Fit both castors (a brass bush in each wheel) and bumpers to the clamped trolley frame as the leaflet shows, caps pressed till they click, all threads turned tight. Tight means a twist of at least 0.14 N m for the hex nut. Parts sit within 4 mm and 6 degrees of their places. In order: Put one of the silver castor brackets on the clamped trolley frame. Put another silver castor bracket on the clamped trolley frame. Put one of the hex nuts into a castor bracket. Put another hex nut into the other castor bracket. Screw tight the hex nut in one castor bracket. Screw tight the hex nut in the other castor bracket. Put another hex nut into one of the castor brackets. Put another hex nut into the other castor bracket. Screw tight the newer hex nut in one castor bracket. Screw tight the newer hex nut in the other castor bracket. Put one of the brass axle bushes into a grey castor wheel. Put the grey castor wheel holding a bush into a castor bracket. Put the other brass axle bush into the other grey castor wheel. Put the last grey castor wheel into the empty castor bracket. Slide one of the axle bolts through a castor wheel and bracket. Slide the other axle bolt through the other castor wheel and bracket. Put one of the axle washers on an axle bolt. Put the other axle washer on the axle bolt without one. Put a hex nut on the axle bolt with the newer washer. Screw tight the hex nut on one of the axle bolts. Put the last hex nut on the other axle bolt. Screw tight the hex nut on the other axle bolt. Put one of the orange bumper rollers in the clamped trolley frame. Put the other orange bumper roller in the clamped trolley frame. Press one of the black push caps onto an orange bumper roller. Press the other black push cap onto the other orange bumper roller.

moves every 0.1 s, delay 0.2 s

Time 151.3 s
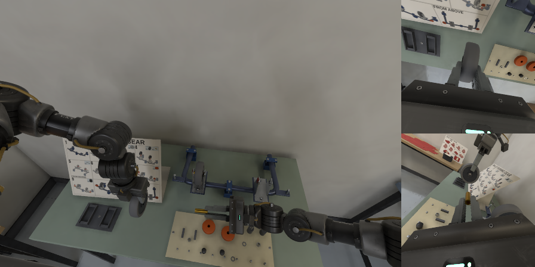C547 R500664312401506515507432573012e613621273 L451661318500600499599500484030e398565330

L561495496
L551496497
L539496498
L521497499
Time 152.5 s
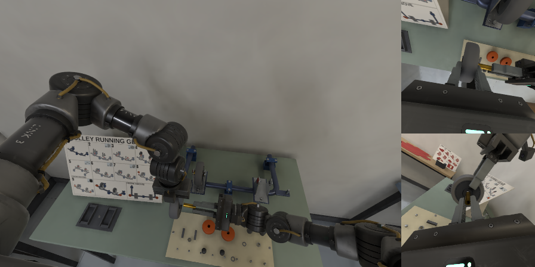C547 R493665314402496520517429569012e605627271 L479659317500600499599500484030e428566338

R495500501
R495500500
R497500500
R498501499
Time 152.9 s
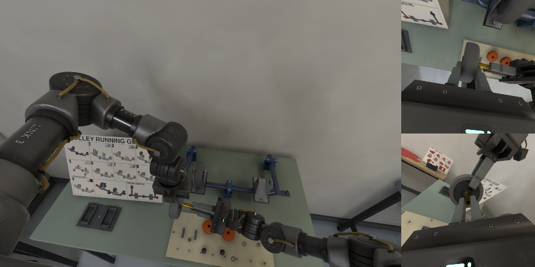C547 R492665315404490525525430567012e602630268 L479659317500600499599500484030e428566339

R498501499
R498501498
R498502498
R498501498
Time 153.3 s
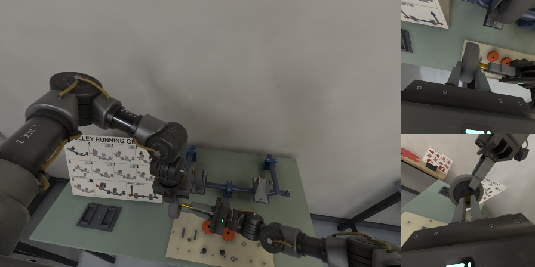C547 R491665314404490525525430567012e602631268 L478659317499600499599501484030e428566338

R498500499500499499500
R498500500500497497500
R497498501499495495500
R496498503499494494500
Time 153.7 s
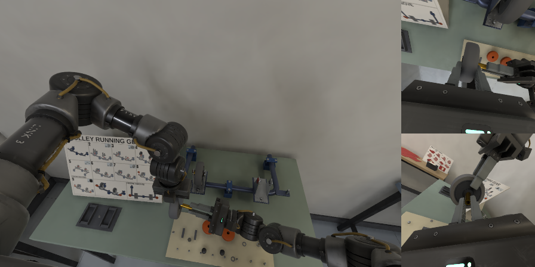C547 R490666314403492524523430567012e602630269 L479659317500600499599500484030e428566338

R495497503499494494500
R495498503499495495500
hold
R499499500500498499500
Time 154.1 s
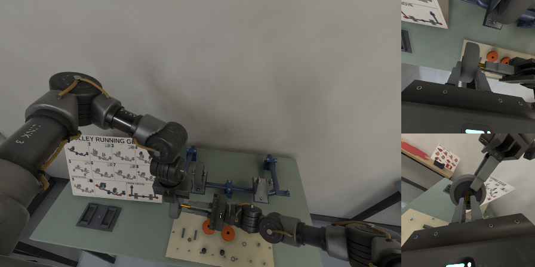C547 R489665315401500517512429570012e602626275 L479659317500600499599500484030e428566338

hold
hold
hold
R496500501
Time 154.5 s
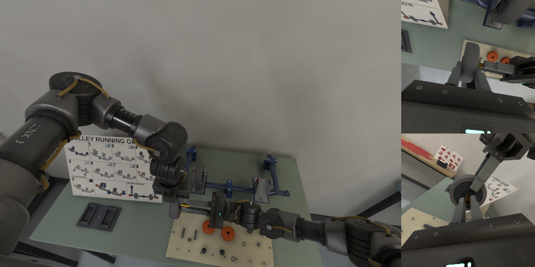C547 R488665315401501515510429570012e602625276 L479659317500600499599500484030e428566338

R492499501
R490499501
R490499501
R494500501
R498500500500501501510
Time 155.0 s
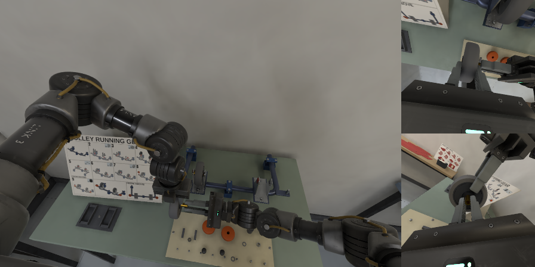C547 R486665316401501515510429570012e600626277 L479659317500600499599500484030e428566338

R500500500500501500507
R500500499500500500500
hold
R501500499
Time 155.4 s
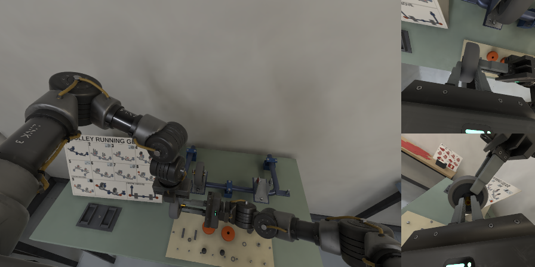C547 R484665316401501516511429570020e599626277 L479659317500600499599500484030e428566338

R507500499
R512500498
R511500499
hold
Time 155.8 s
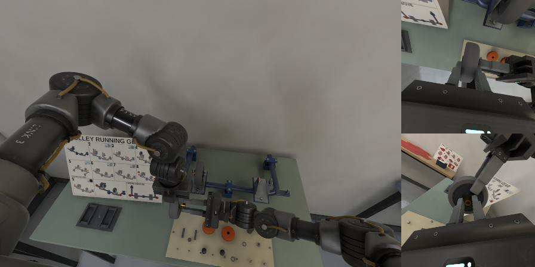C547 R486665316401501516511429570019e601626276 L479659317500600499599500484030e428566338

hold
R499500499500500500480
hold
hold
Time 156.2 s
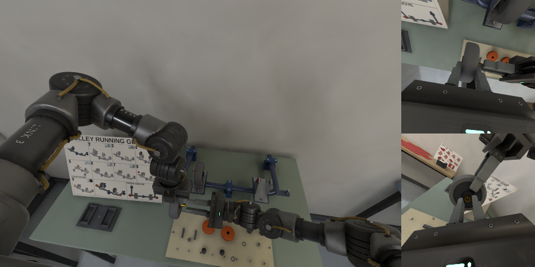C547 R488665316401501516511429570019e602626276 L479659317500600499599500484030e428566338

hold
hold
R497500501
R494500501
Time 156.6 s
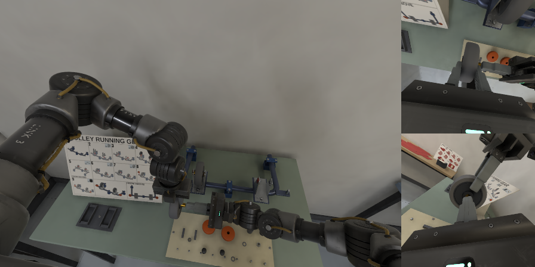C547 R488665315401501516511429570000e602626276 L479659317500600499599500484030e428566338

R492499501
R492500501
R494500501
hold
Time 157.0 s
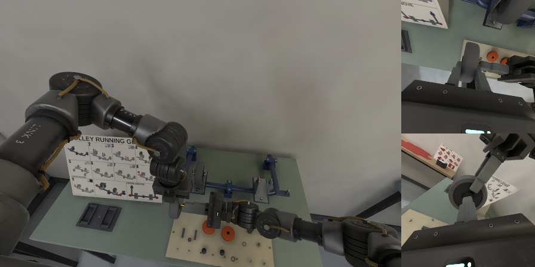C547 R486665316401500515511429570000e600626276 L479659317500600499599500484030e428566338

R499500500
hold
hold
R512499498
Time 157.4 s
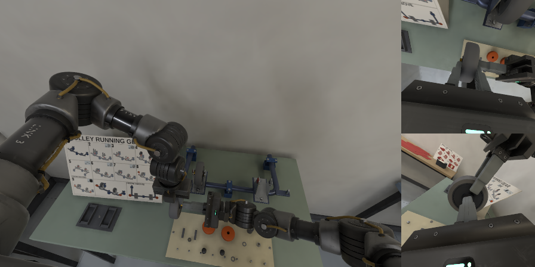C547 R484665316401501516511429570000e599626276 L479659317500600499599500484030e428566338

R523496496e520492498
R521485497
R508474498
R500478500
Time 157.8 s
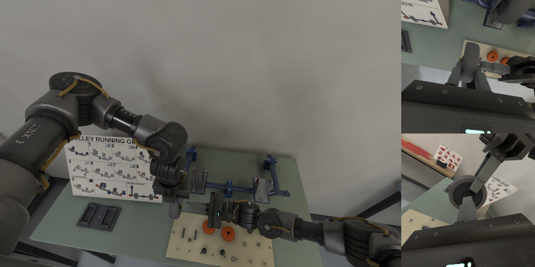C547 R490664315401501516511429570000e605624276 L479659317500600499599500484030e428566338

R499490500
hold
hold
hold
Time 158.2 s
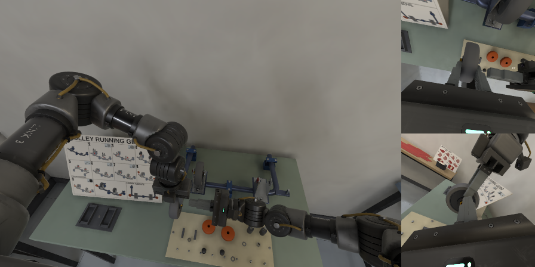C547 R491657315401501516511429570000e608621277 L479659317500600499599500484030e428566338

B499500498
B496500491
B491500481
B485500469
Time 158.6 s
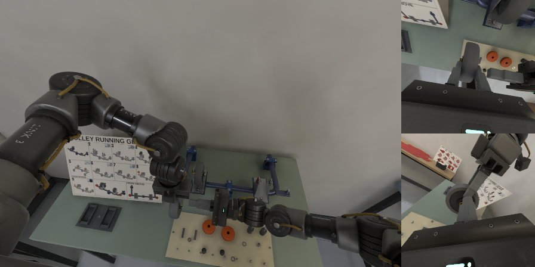C547 R490657315401501516511429570000e607622276 L479659317500600499599500484030e428566338

L502498498 B481501460
R502499497 B476501450
B472501442
B468502435
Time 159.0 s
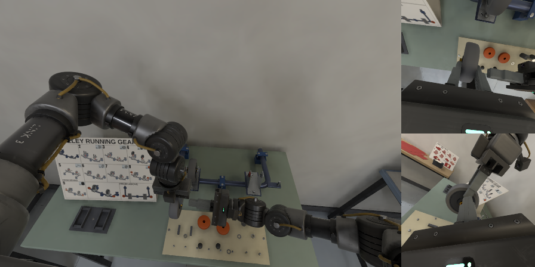C547 R491657315401501516511429570000e609621273 L479659317500600499599500484030e431566338

B466502428
B463503423
R501499499 L501498498 B461503420
B460503417
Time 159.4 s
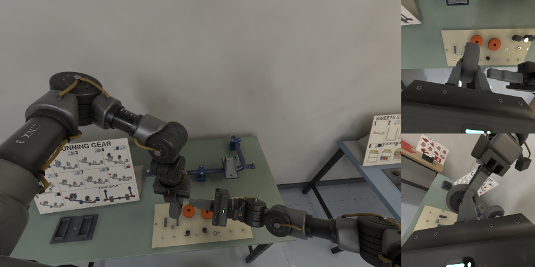C547 R491657315401501516511429570000e609621271 L479659317500600499599500484030e432566338

B460503417
B459503415
L499500500 B459503417
R499500499 B461503420
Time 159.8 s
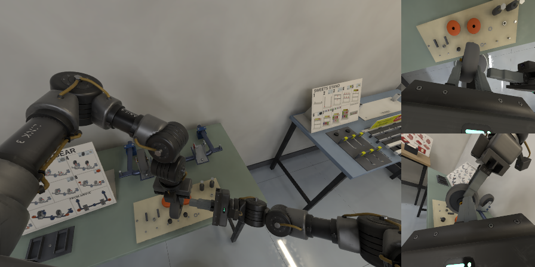C547 R491657315401500516511429570000e609621271 L479659317500600499599500484030e432566338

B463503423
B466503429
L499499501 B469502436
B472502445
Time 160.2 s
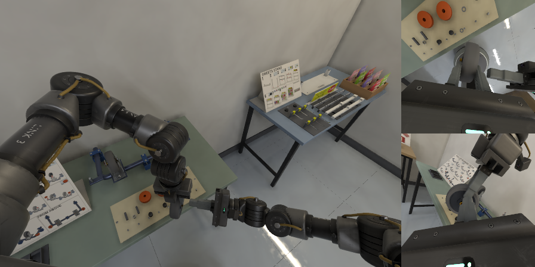C547 R491657315401500516511429570000e609621272 L479659317500600499599500484030e431566339

R498500501 B476502452
R498500500 B481501461
L499499500 B486501472
B491501482
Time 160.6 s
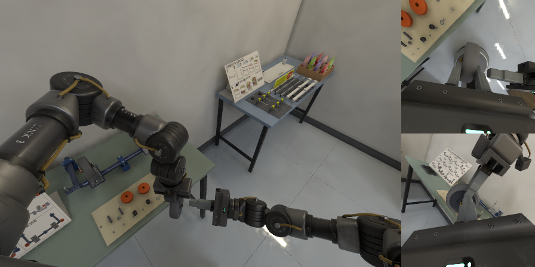C547 R491657315401501516511429570000e608622275 L479659317500600500599500484030e430566339

hold
R498500501 L498500501 B504501503
B515501515
B527501527
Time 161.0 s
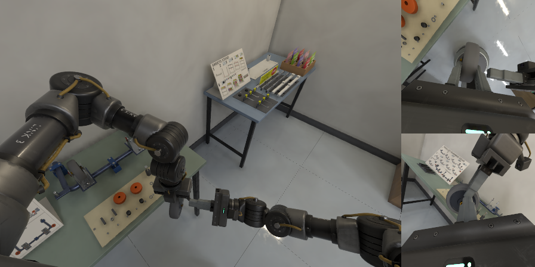C547 R491657315401500516511429570000e607622278 L479659317500600500599500484030e428566339

B537502537
B547502548
R499501503 B555503558
B562504566
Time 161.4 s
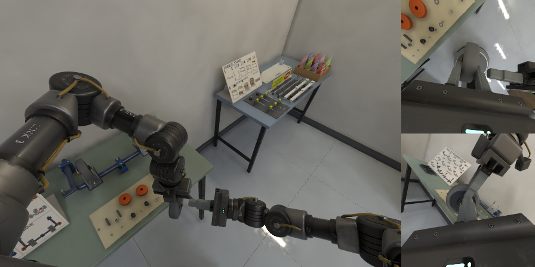C547 R490657315401500516511429570000e606622282 L479659317500600500599500484030e426566341

L498500501 B566505573
B570505576
R498501501 B570505576
B568505575
